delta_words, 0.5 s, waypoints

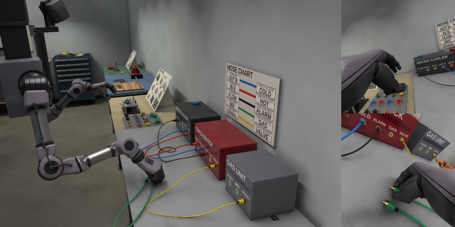R -93 710 1143, 6 99 14, 98 -3 -18, 13, tips 15 32 125, 22 60 125, 5 59 125, -11 40 66, -27 37 59. L -404 466 1795, 68 73 -4, -66 58 -48, 41, tips 15 -19 124, 23 -75 125, 5 -74 125, -13 -75 122, -34 -75 109. Base. Camera 726, -1 32 95, 100 3 0

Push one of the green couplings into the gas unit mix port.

R left 3 up 7 away 1 tipaway 1 cw 1 tipleft 1 close 12t502524491i499487495m500491495r500500495l500500497 L left 1 tipaway 0 open 1t501500500i500501500m500500500r500500500l500500500 B500500500
